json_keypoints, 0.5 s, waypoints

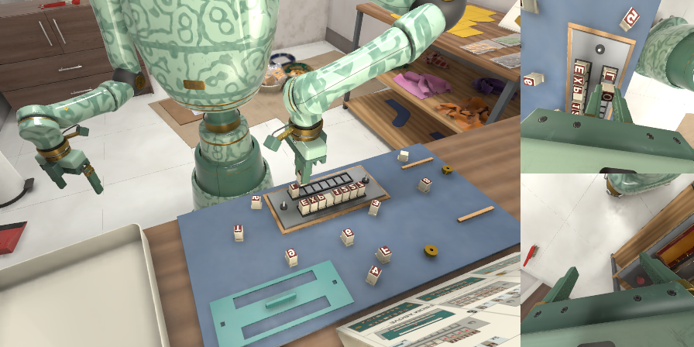R 365 -303 2, 0 0 -100, 0 100 0, 110. L 305 308 86, 0 0 -100, -84 -54 0, 19. Base. Camera 829 348 585, -70 -19 -69, -22 97 -5
{"right": {"points": [365.6, -303.0, 122.1, 365.5, -368.0, 2.1, 365.5, -238.0, 2.1]}, "left": {"points": [305.0, 307.6, 206.0, 288.5, 297.1, 86.0, 321.2, 318.2, 86.0]}, "base": [0.0, 0.0, 0.000]}

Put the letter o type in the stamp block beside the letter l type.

{"right": {"points": [365.4, -303.0, 122.2, 365.4, -368.0, 2.2, 365.4, -238.0, 2.2]}, "left": {"points": [304.9, 307.9, 176.4, 291.8, 299.5, 56.4, 317.7, 316.3, 56.4]}}
